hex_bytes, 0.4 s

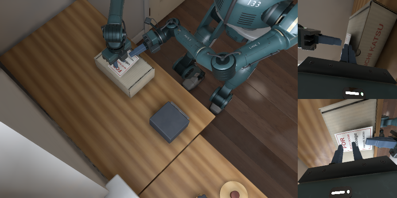R -119 1118 590, 0 100 -1, 70 0 71, 28. L -66 1141 637, -83 20 -51, 15 98 14, 0. Base. Camera 1239, 0 93 36, 100 0 0

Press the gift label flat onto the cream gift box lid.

807803957800800800BE78027F57FB800800800E3B800800800
